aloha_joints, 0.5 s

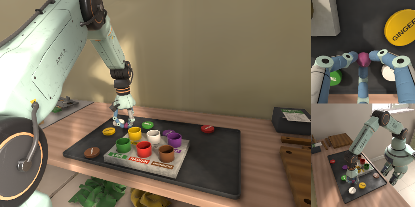R joints -14 44 81 -3 48 -44, 556 147 873, 0 0 -100, 50 87 0, 23, tips 0 -19 146, 18 10 146, -16 9 146. Torso joints 278. Base. Camera -128 -295 1267, 86 37 -35, 38 -92 -5
[-0.251, 0.764, 1.411, -0.046, 0.831, -0.768, 0.16, 0.000, -0.019, 0.146, 0.018, 0.010, 0.146, -0.016, 0.009, 0.146, 0.278, 0.000, 0.000, 0.000]

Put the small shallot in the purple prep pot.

[-0.131, 0.590, 1.586, -0.024, 0.825, -0.902, 0.06, 0.000, -0.011, 0.143, 0.008, 0.005, 0.141, -0.005, 0.002, 0.141, 0.278, 0.000, 0.000, 0.000]
